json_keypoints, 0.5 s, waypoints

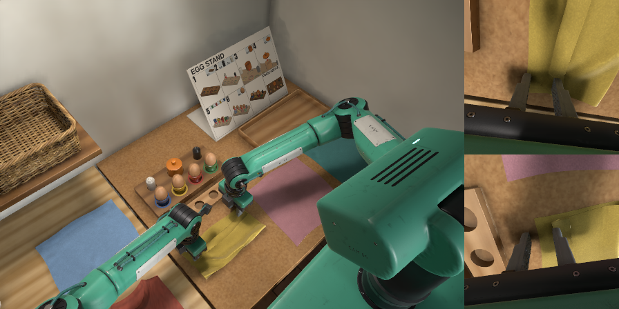R 508 -161 18, 0 0 -100, -100 0 0, 32. L 492 43 15, -1 0 -100, -100 0 1, 31. Base. Camera 90 266 1070, 44 -43 -79, -69 -72 1
{"right": {"points": [507.9, -160.8, 138.4, 533.6, -160.7, 18.4, 481.8, -160.8, 18.4]}, "left": {"points": [493.7, 43.2, 134.8, 466.5, 43.2, 15.2, 517.6, 43.1, 14.5]}, "base": [0.0, 0.0, 0.000]}

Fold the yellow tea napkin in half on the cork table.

{"right": {"points": [526.4, -161.5, 138.2, 548.7, -161.7, 18.2, 504.0, -161.8, 18.2]}, "left": {"points": [517.2, 42.4, 135.2, 493.5, 42.8, 15.5, 537.7, 42.8, 14.9]}}
